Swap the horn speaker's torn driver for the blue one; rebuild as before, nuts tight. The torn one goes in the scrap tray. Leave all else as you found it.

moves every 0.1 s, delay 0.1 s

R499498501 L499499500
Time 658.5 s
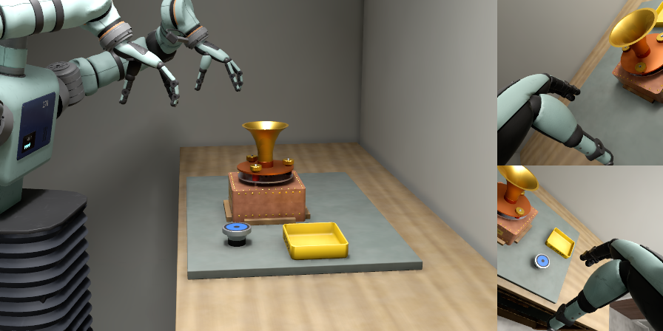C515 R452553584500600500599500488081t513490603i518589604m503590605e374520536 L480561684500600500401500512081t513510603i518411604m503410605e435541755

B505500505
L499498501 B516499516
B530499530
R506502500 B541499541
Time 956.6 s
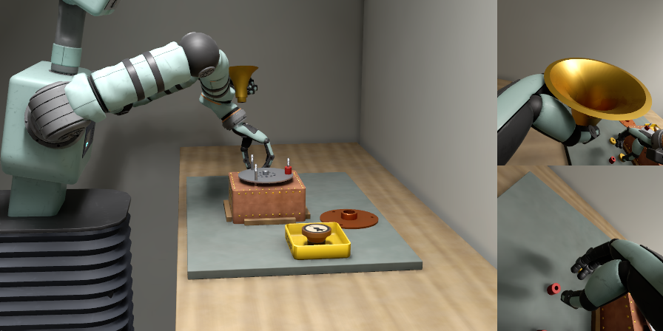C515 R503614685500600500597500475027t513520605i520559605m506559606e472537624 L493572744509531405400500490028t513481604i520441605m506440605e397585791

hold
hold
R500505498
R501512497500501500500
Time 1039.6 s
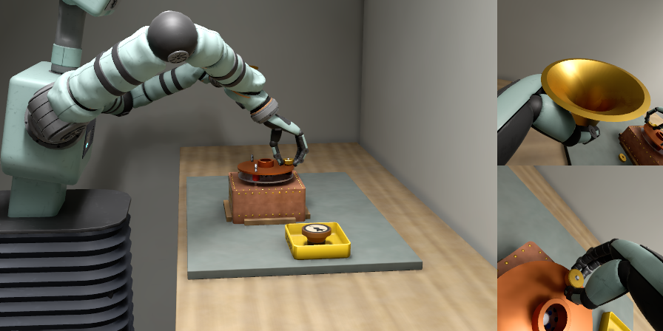C515 R520597639499600500600501490018t512527603i520559605m505557604e466521583 L493572744509531405400500490027t513481604i520442605m505441605e397586791

R500499498500556499500m500493498
R500499498499556500500
R500499498499555500500t503516494
R500499497500555499500
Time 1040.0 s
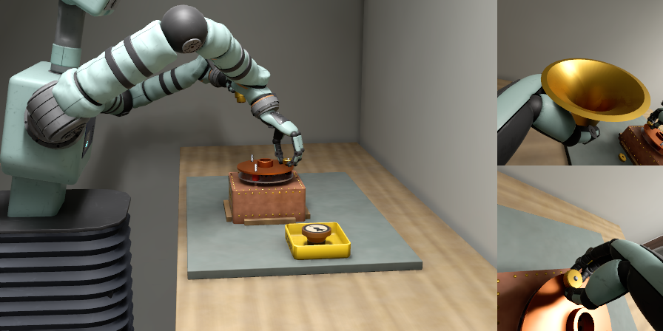C515 R520597640499600500559500419017t512526603i521557605m505553604e469522604 L493572744509531405400500490027t513481604i520442605m505441605e397586791

R500499497500555499500
R500499497500555500500t505519494m500497499
R500499496500555500500t505518494i498495499
R500500496499554500500
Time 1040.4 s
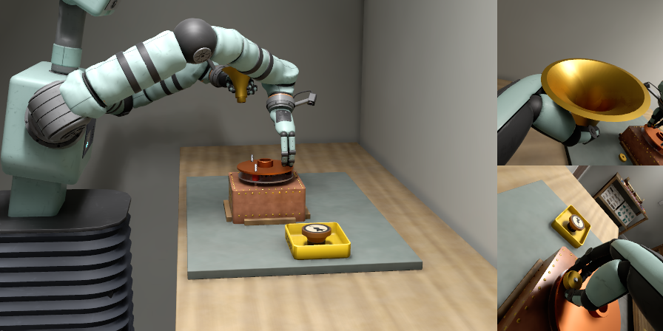C515 R520597640500600500480500402018t510524604i520555604m505553604e472532617 L493572744509531405400500490027t513481604i520442605m505441605e397586791

R499500495499555500500t506518494
R498500495500555499500
R498500495500554499500t508519494
R498500494500547500500t508520493
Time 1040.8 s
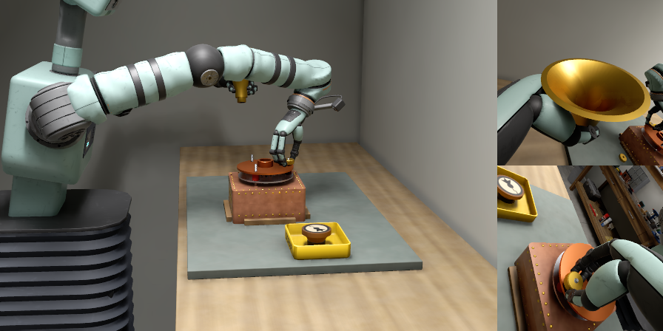C515 R521597640500600500414500449018t509524604i519555605m505553604e475546623 L493572744509531405400500490027t513481604i520442605m505441605e397586791

R497500494500540500500
R497500494500536500500
R496500494500523500500
R496500494501509499500 Lt500488497i499507498m501506498
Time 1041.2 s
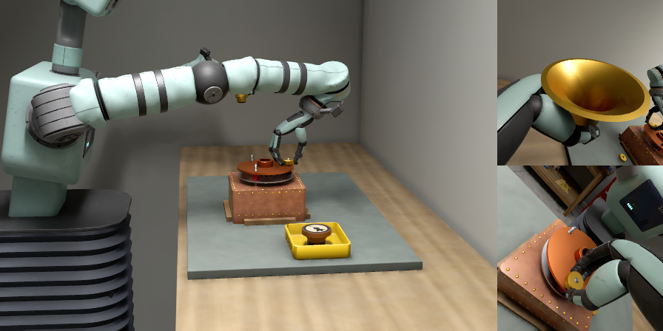C515 R521597640499600499400499505018t510525603i519556605m505555604e477548616 L493572744509531405400500490027t513481604i520442605m505441605e397586791

Rt509518494m500495498
hold
R496500495500502500500
R496500494500518500500
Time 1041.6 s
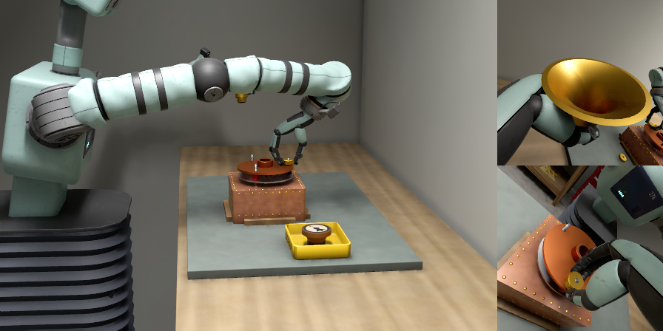C515 R521597640500600500400500509018t510525603i519556605m505554604e477547614 L493572744509531405400500490027t512482604i520443605m506441605e397586791

R496500493499538499500
R496500494500548499500
R496500495501550499500t505517494i500494498m500493497e493485445
R496499496502535500500e493489464
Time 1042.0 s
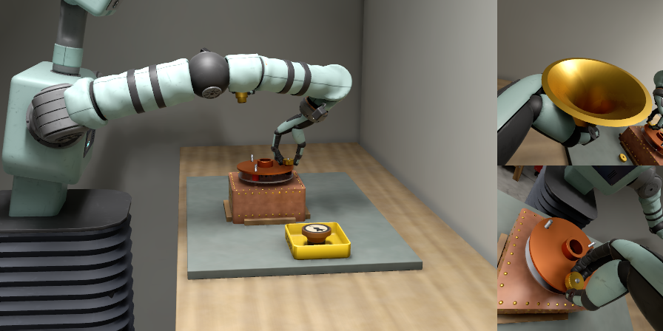C515 R521597640500600499420501560018t509525603i519556604m505555604e476540593 L493572744509531405400500490027t512482604i520443605m506441605e397586791

R496499496501515500500 Lt502487497i499505499
hold
R497499498
R497499497501500500500t507514496i499495499m500494498
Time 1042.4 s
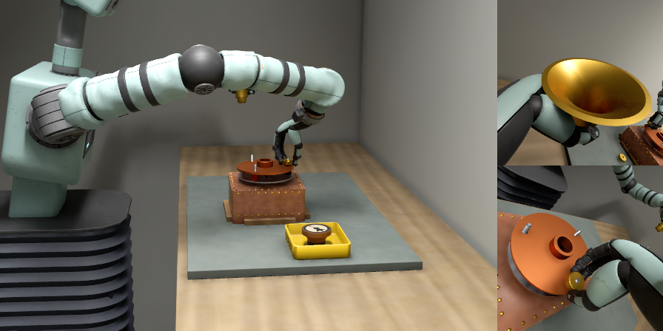C515 R521597640500600499436500577017t507525603i520555604m504555604e475539589 L493572744509531405400500490028t512482604i519442605m506441605e397586791

Rt503506499i499498500m500497500
Rt500499500i500501500m500501500
Rt500499500
Rt500499500i500502500m500502500
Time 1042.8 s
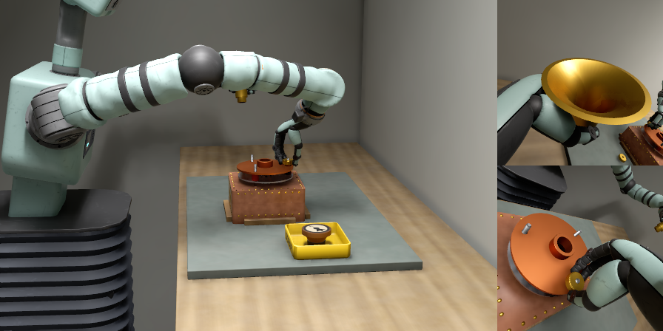C515 R521597639500600500436500577020t506524603i520556604m504556604e475539589 L493571744509531405400500490028t512481604i519442605m506441605e397586791

Rt501498500i500502500m500502500
Rt501497500i500504500m500504500
Rt501497500
R498499499m500503500
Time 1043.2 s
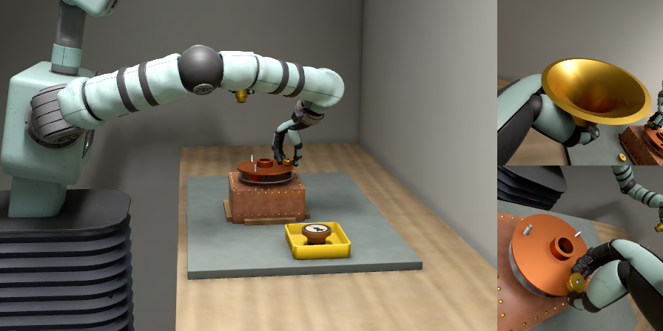C515 R521597639500600500436500577025t506521603i520559604m504559604e475539589 L493571744509531405400500490028t512481604i519442605m506441605e397586791

Rm500501500
hold
Ri500501500
hold
Lt503487498
Ri501501500
Rm500499500
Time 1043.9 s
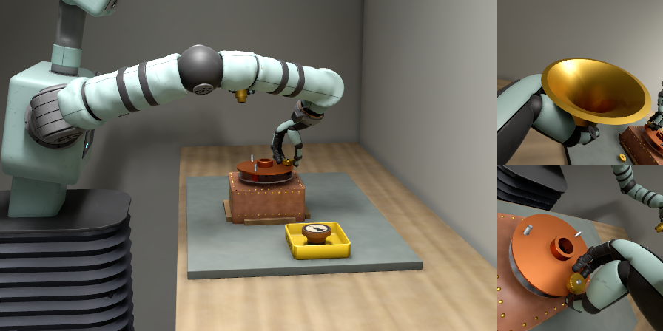C515 R521597639500600500436500577029t507520603i520561604m504561604e475539589 L493571744509531405400500490028t513482604i519442605m506441605e397586791

hold
Ri500499500
R498500498
Ri499499500
hold
R499500498
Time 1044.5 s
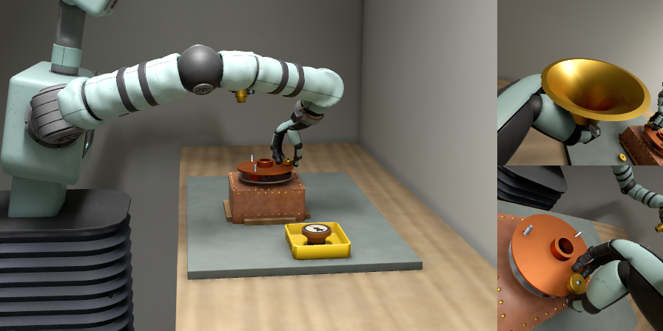C515 R520597639500600500436500577028t507520603i520561604m504559604e475539588 L493571744509531405400500490028t514481605i519442605m506441605e397586791

Rm500501500
R499497499 Lt500487497m499506498
R499489499
R499485499t502498500
Rt504498501i500501501m501501501e501505499
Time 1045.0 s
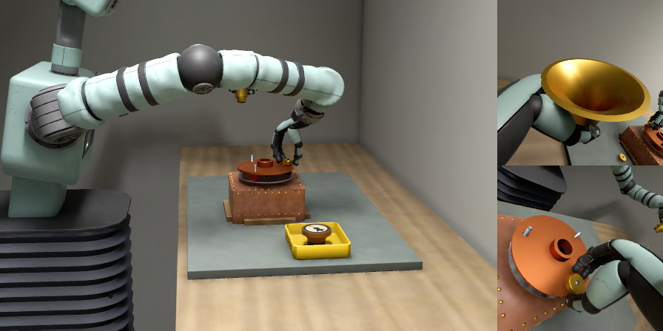C515 R521594639500600500436500577028t507520603i520560604m504560604e475538589 L493572744509531405400500490027t513481605i519442605m505440605e397586791

R498496499t504498501e503515494
Rt504498501m501501501e504516495
R497494501t502498500i500501500m500502500
R494485507t502498500m500502500e500498503
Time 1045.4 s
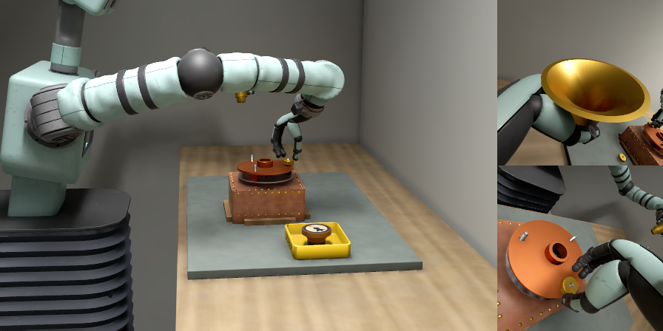C515 R520593639500600500436500577032t511517604i520562605m505561605e476541586 L493572744509531405400500490027t513481605i519442605m505440605e397586791

R489478518i500501500e500493508
R483478530e500492512
R479485539
R478497544
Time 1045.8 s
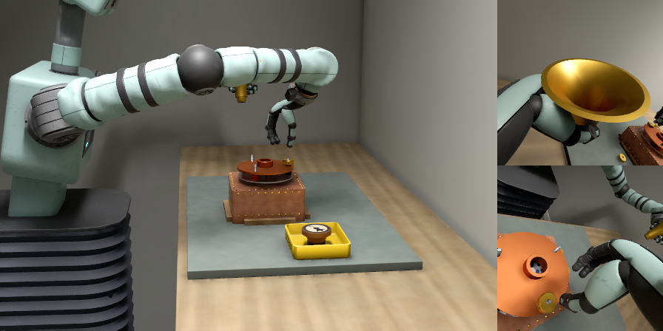C515 R515585649500600500436500577035t513516604i520562605m505563605e475538590 L493571744509531405400501490027t513481605i519442605m505440605e397586791

R479513543i500501500
R481530537
R485536527501494500500
R490533515501484500500
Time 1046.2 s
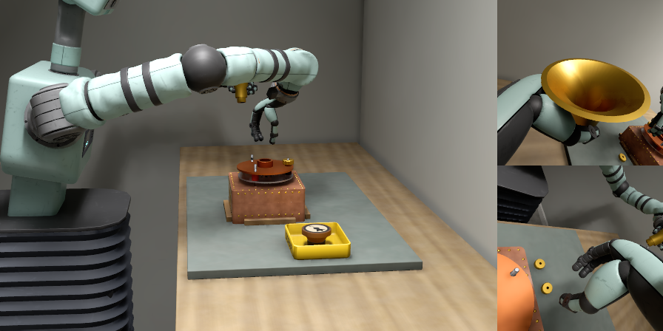C515 R507593667500600499434500576035t513515604i520563605m505563605e477543598 L493572744509531405400500490027t513481605i519442605m505440605e397586791

R494525507500473500500
R497515503500462499500
R498508501500455499500
R498505500500454500500
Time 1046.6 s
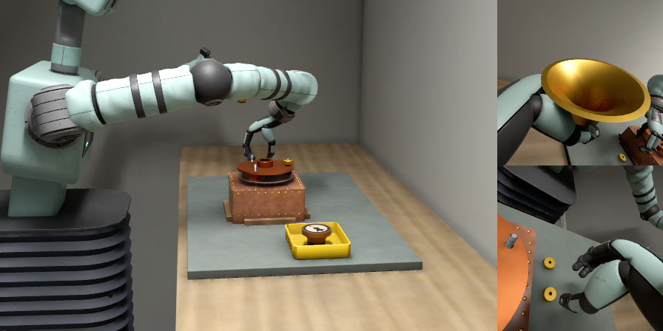C515 R505604671500600500407500537035t513515604i520563605m505563605e477549617 L493571744509531405400500490027t513481605i519442605m505440605e397586791

R497504500500454500500
R497504500500453500500
R497503500500453499500
R496504500500454499500
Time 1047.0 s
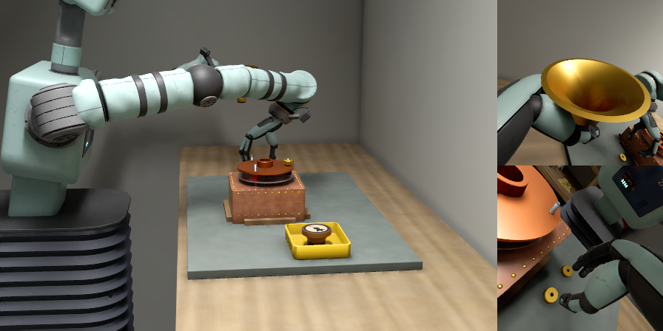C515 R505606672499600501405499468035t513515604i520563605m505563605e469554639 L493572744509531405400500490027t513481605i519442605m505440605e397586791

R496505498499454499500e493495511
R497505497499453499500
R498504497500453499500
R497505498500454500500
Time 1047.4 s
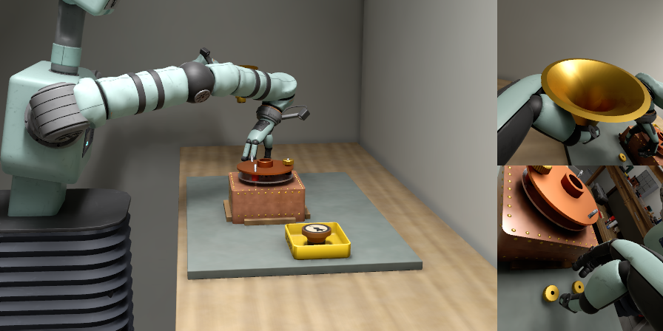C515 R505609672500600500450500413035t513515604i520563605m505563605e468548640 L493571744509531405400500490027t513481605i519442605m505440605e397586791

R497505499500454500500
R498505499500454500500
R498505499500455500500
R498505499500455500500
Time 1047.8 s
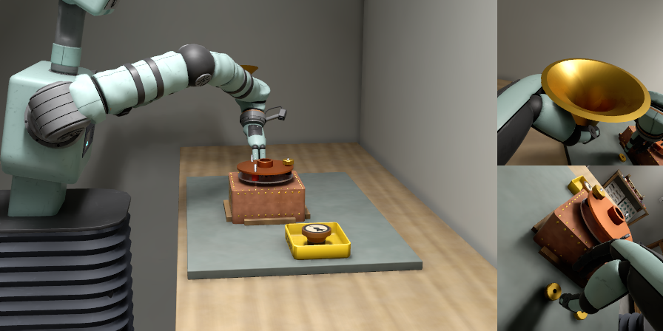C515 R504612672500600499519499402035t513515604i520563605m505563605e469539633 L493571744509531405400500490027t513481605i519442605m505440605e397586791

R498505499500454500500
R498505499501454500500
R498505498501455500500
R499506498500454500500
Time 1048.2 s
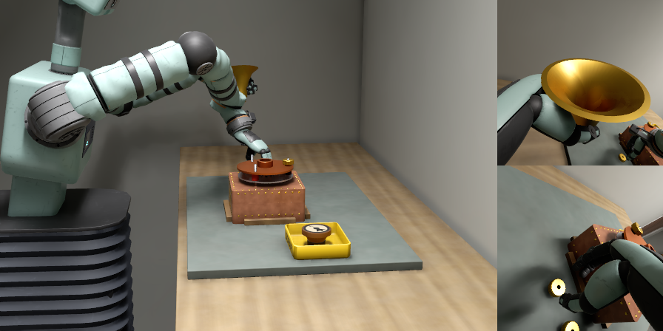C515 R504615672500600500578500438035t513515604i520563605m505563605e471533622 L493571744509531405400500490027t513481605i519442605m505440605e397586791

R499504499500465500500
R498501499500484500500
hold
hold
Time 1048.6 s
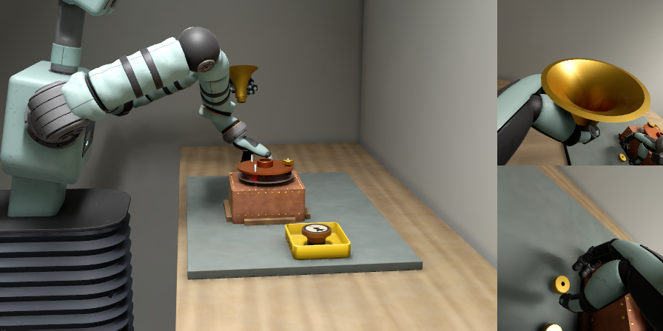C515 R504617672501600499597499475035t513515604i520563605m505563605e472532616 L493571744509531405400500490027t513481605i519442605m505440605e397586791

Lt500487497i500506499
hold
hold
R500498498
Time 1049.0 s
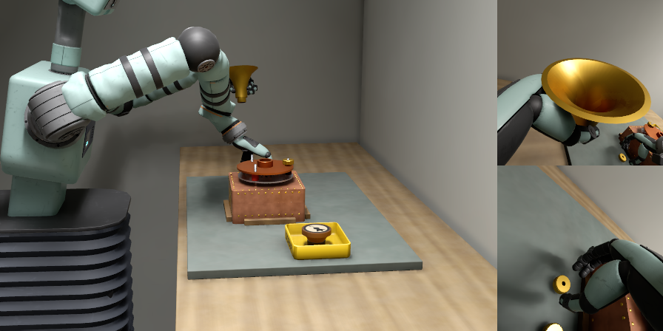C515 R504617672500600499597499474035t513515604i520563605m505563605e472532616 L493571744509531405400500490027t512481604i520442605m505440605e397586791

hold
hold
hold
R500503501501500500500
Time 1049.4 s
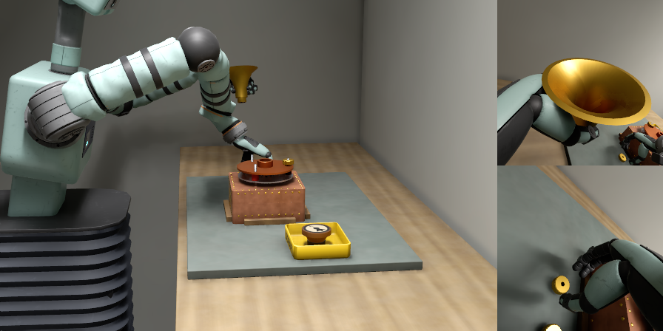C515 R504617672500600499597499474035t513515604i520563605m505563605e472532616 L493571744509531405400500490027t512481604i520442605m505440605e397586791

R500508502
R499510501
R499510500
R499508499e504511500
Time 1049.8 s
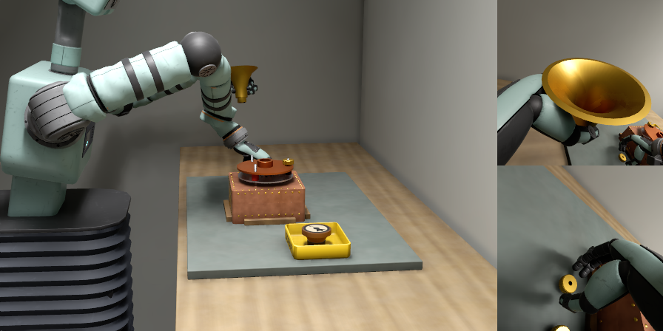C515 R504622673500600500597500474035t513515604i520563605m505563605e473535617 L493572744509531405400500490027t512481604i520442605m505440605e397586791

R499505499t500502500i500498500m500497500
R499502498t500505500i500496500m500495500
R499500498500500500500i500496500
R499499499i500496500m500495500
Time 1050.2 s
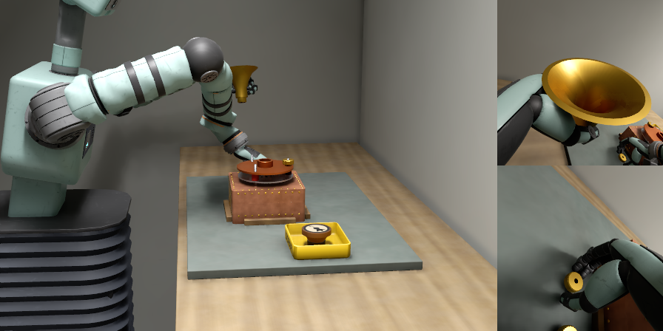C515 R504624673500600500597500474028t513519604i520560605m505559605e474537617 L493571744509531405400500490027t512481604i520442605m505440605e397586791

Rt500503500i500496500m500495500
Rt500503500i500496500m500495500 Lt502487497
Rt500503500i500496500m500495500
Rt500498500i500496500m501500500
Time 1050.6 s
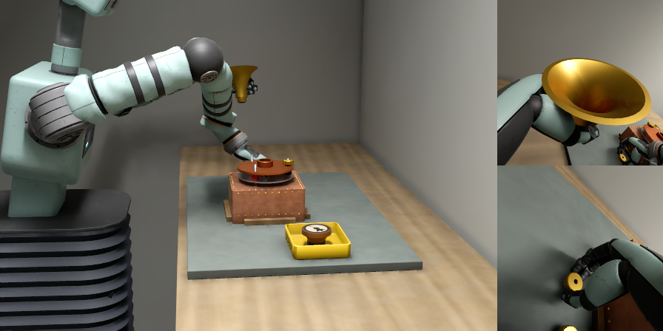C515 R504624673500600500597500474022t513521604i520556605m505554606e474537617 L493571744509531405400500490027t512481604i520442605m505440605e397586791

Ri500498500m500501500
Rt500505499m500497499
Rt501512498i499498499m500494498
Rt501508499m500496499
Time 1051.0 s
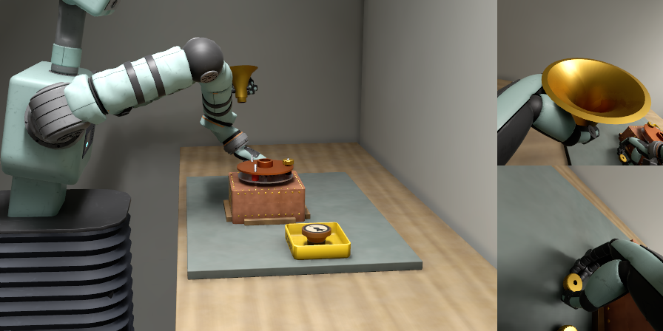C515 R504624673500600500597500474020t513521604i520555605m505554605e474537617 L493571744509531405400500490027t512481604i520442606m505440605e397586791

Rt500508499i499496499m500496499
Rt500508498m500495498
Rt500509498i499495499m500494498
Rt500510498
hold
R499498499
R499495499
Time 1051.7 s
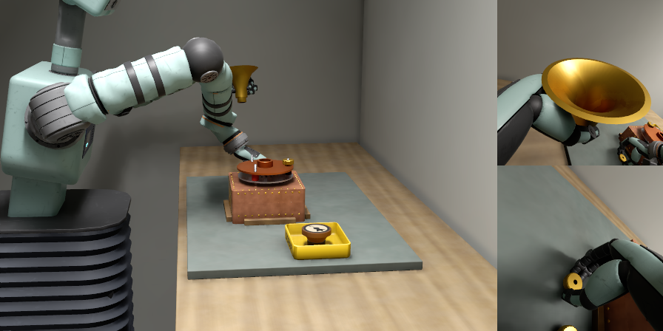C515 R504623673500600500597500474019t513522604i520554605m506553605e474537617 L493571744509531405400500490027t512481604i520442605m505440605e397586791

R499490499500499500500i500495499
R499485498500496500500
R499479498500492500500t500511497 Lt503487497
R498470497500487500500
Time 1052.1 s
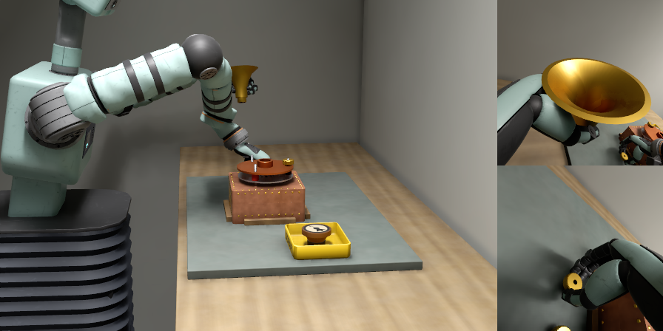C515 R504619673500600500598500479019t513522605i520554605m506553605e473533614 L493571744509531405400500490027t512481604i520442606m505440605e397586791

R498461493500482500500
R497453486500477500500t501512497i499494498m499493497
R496448479500474500500t501513497m499492497
R494453470500474500500
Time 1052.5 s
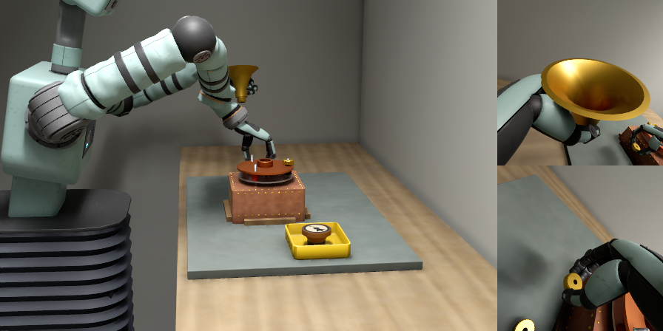C515 R504601669500600500600500509019t513522604i520554605m505553605e468521597 L493571744509531405400500490027t514481604i520442606m505440605e397586791

R493463464500476501500m500493497
R493478464500480501500
R494491469500484500500
R496503479500488501500
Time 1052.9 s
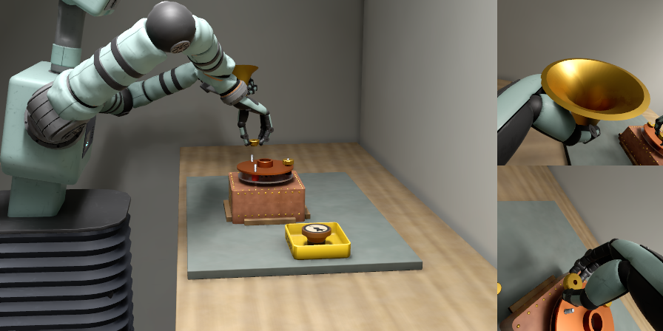C515 R501588654500600500591499542019t513522605i520554605m505553605e461520574 L493571744509531405400501490027t514481604i520442606m505440605e397586791

R497510488500493501500
R498507494500497500500 Lt500488497
hold
R499499499
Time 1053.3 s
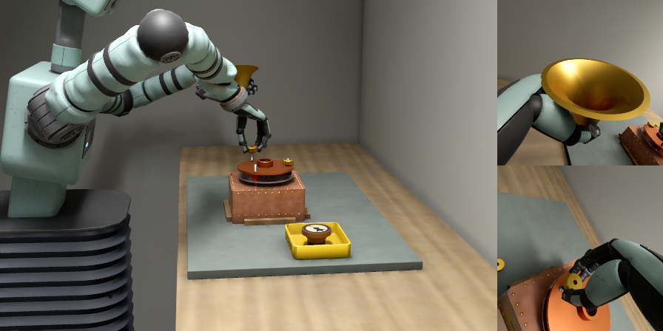C515 R501591650500600500586500550019t512522605i520554605m505553605e461522570 L493572744509531405400500490027t513481604i520442606m505440605e397586791

hold
hold
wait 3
R498500498
R498502498
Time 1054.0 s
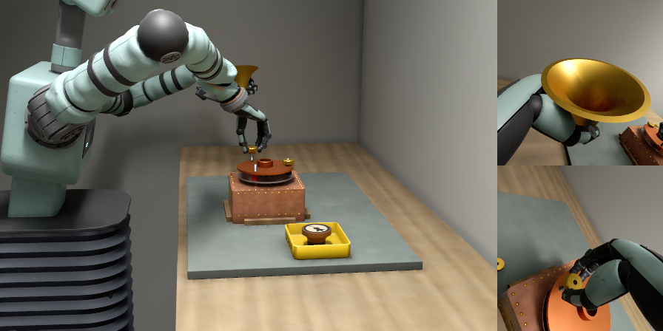C515 R501591650500600500587500550019t513522605i520554605m505553605e461522570 L493571744509531405400500490028t513481604i520442606m505440605e397586791

R499503499
R499503499
R499503499
R499502499
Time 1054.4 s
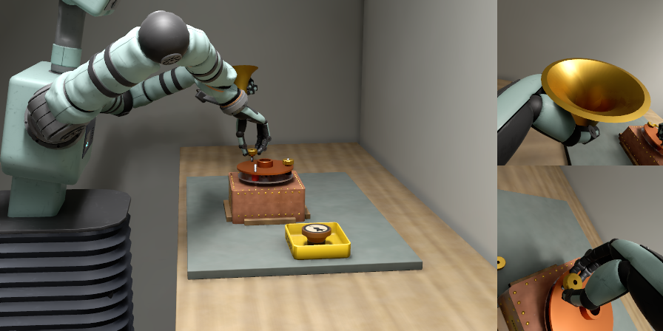C515 R501593649500600500587500550019t512522605i520554605m505553605e461523570 L493571744509531405400500490028t513481604i520442606m505440605e397586791

hold
R499499499
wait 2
Rt502514496
hold
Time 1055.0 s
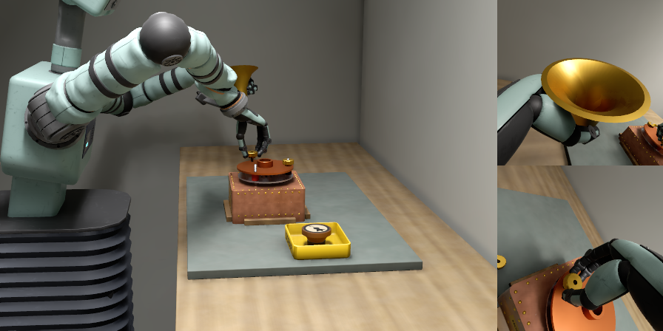C515 R501594649500600500587500550019t512522605i520554605m505553605e462523570 L493571744509531405400500490028t513481604i520442606m505440605e397586791

hold
hold
R498499500
hold
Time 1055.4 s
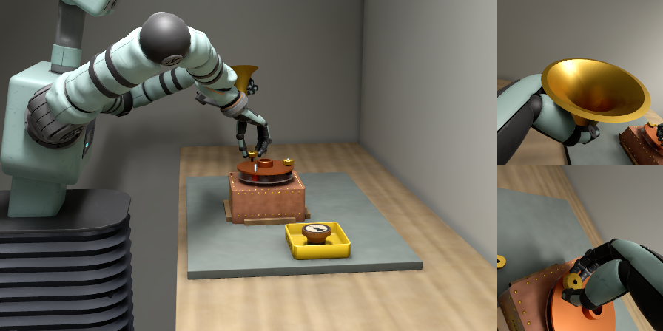C515 R501594649500600500587500550019t513522604i520554605m505553605e462523570 L493571744509531405400500490028t513481604i520442606m505440605e397586791

hold
R499500499t501516495i499493498m499492497
R499501499t502520493i498492497m499491496
R499502499m500490496
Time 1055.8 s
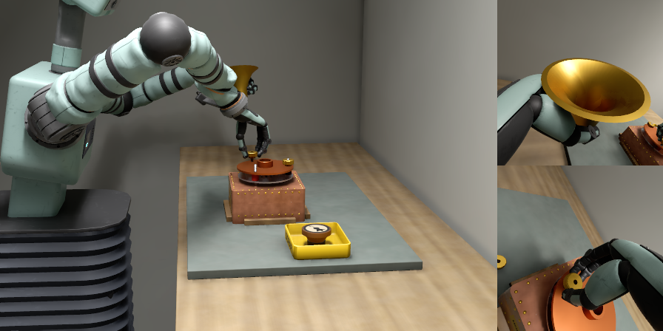C515 R501595649500600500587500550018t513522604i520554605m505553605e462523570 L493571744509531405400500490028t513481604i520442606m505440605e397586791

R499502499t501518494m500491496
R499501499t501516495i499492498m500492497
R499500499500504500500i499493498
R497499499500524501500t501516495
